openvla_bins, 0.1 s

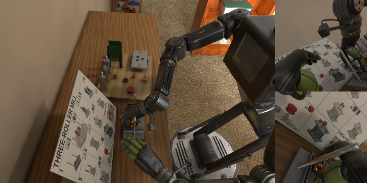R -31 153 933, -3 59 81, -99 -11 4, 15, tips 15 32 124, 24 62 125, 6 62 124, -10 43 56, -22 42 51. L -8 222 785, -57 -6 82, 44 82 37, 96, tips 15 12 123, 21 -106 124, 4 -106 125, -13 -107 122, -28 -104 102. Base. Camera 839, 5 -67 -74

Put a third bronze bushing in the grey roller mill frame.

128 129 127 128 128 128 0 128 128 128 128 128 128 128 128 128 128 128 128 128 128 128 128 128 128 128 128 128 255 128 128 128 128 128 128 128 128 128 128 128 128 128 128 128 128 128 128
